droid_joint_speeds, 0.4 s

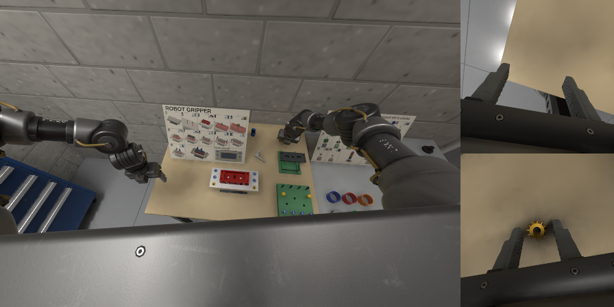R joints 67 24 -122 50 -33 -10 -34, 644 -366 16, 33 -13 -93, -36 -93 0, 42. L joints 86 44 -126 120 -57 -20 -20, 384 308 151, 0 0 -100, 0 -100 0, 76. Torso joints 913. Base. Camera 118 -4 793, 51 -3 -86, -6 -100 0

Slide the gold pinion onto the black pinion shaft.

[0.00, 0.00, 0.00, -0.01, 0.00, 0.00, 0.00, 1.00, 0.00, 0.00, 0.00, 0.00, 0.00, 0.00, 0.00, 0.31, 0.000, 0.000, 0.000, 0.000]
